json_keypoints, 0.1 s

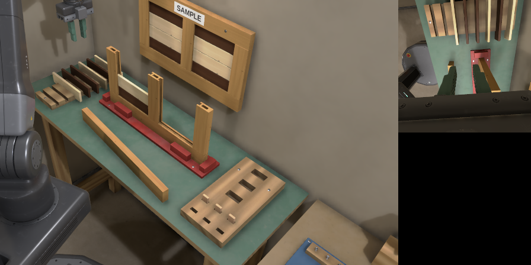R 584 185 277, 0 -1 -100, 94 -33 0, 28. Base. Camera -413 -644 973, 70 25 -66, 40 -91 8
{"arm": {"points": [584.3, 185.4, 396.7, 561.2, 192.4, 276.8, 606.5, 176.6, 276.7]}, "base": [0.0, 0.0, 0.000]}

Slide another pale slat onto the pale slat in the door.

{"arm": {"points": [584.6, 229.2, 369.8, 561.7, 236.8, 249.8, 606.9, 221.1, 249.7]}, "base": [-0.2, -0.1, 0.000]}
